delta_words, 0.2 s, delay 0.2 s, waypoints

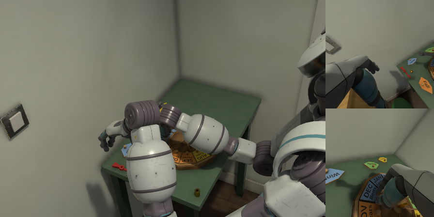R -71 1151 1240, -4 100 -1, 3 1 100, 2, tips 22 41 153, 25 72 155, 9 56 78. L -202 890 905, 0 100 0, 87 0 -50, 119, tips 21 14 152, 30 -130 154, 6 -130 154. Base. Camera 1205, -5 62 79, 100 8 0

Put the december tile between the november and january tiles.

R left 1 near 1 tipaway 0 open 5t500496500i499504500m500500500 L down 1 near 1 B500500500
